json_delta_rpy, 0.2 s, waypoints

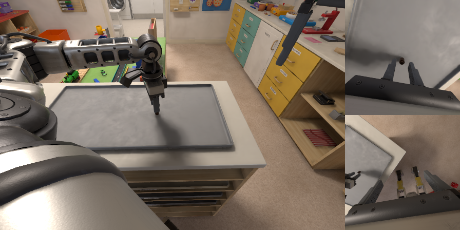R 403 8 317, 0 0 -100, 0 -100 0, 110. L 378 370 51, 0 0 -100, 51 86 0, 32. Base. Head 40 46. Camera 102 52 429, 53 45 -72, 64 -76 0

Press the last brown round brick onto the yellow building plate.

{"right": {"position": {"x": -0.1, "y": -0.5, "z": -0.1}}, "left": {"position": {"x": -0.7, "y": 0.1, "z": -0.4}, "rotation": {"roll": 0.0, "pitch": -0.1, "yaw": -0.2}, "grip": 0.30}, "base": {"forward": 0.1, "left": 0.0, "turn_left": 0.0}, "head": {"pan": -0.1, "tilt": 0.0}}
